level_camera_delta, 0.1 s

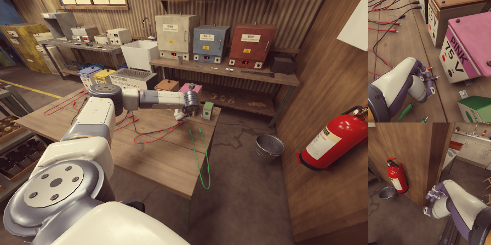R 522 241 107, 4 86 50, 100 0 -9, 22, tips 15 29 124, 21 65 126, 4 65 125, -12 66 122, -28 68 109. L 17 508 632, 41 83 38, 90 -29 -33, 1, tips 17 -35 106, 18 -57 108, 6 -45 63, -10 -42 56, -22 -42 51. Base. Head 39 41. Camera 543, 0 66 75, 100 0 0

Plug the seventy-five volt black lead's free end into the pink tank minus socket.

R500500500500500500499t500500500i500500500m500500500r500500500l500500500 L502499507499499500499t501494498i501507496m500500500r500500500l500500500
